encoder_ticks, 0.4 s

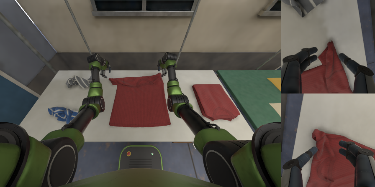R joints -1 45 64 14 -68 153, 797 -199 891, 9 -7 -99, -90 -43 -5, 56, tips 0 -37 145, 12 36 146, -12 36 147. L joints 10 45 65 20 -71 143, 783 322 886, 9 8 -99, 91 -42 5, 55, tips 0 36 145, 12 -36 146, -12 -36 147. Torso joints 528. Base. Head 0 55. Camera 108 0 1523, 57 0 -82, 0 -100 0
2042,2564,2777,2204,1274,3784,56,0,-37,145,12,36,146,-12,36,147,2166,2555,2785,2278,1244,3671,55,0,36,145,12,-36,146,-12,-36,147,528,0,0,2048,2048,2674

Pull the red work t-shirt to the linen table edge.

2041,2565,2779,2203,1271,3785,55,0,-37,146,12,36,147,-12,36,147,2166,2556,2786,2277,1241,3673,55,0,37,146,12,-36,146,-12,-36,147,529,0,0,2048,2048,2672
